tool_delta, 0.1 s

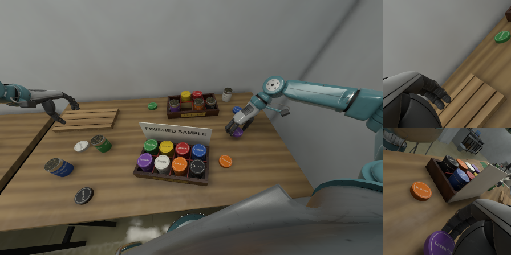R 208 465 350, 0 100 0, -94 0 -35, 48, tips 15 15 125, 21 78 126, 4 78 125. L -500 372 368, 0 100 0, -4 0 -100, 65, tips 15 -7 125, 22 -87 125, 4 -86 125. Base. Head -20 51. Camera 515, 0 78 62, 100 0 0

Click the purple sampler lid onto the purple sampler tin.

R500500500500500500485t500509499i500495499m500496499 L500500500500500500501t500500500m500500500 B500500500
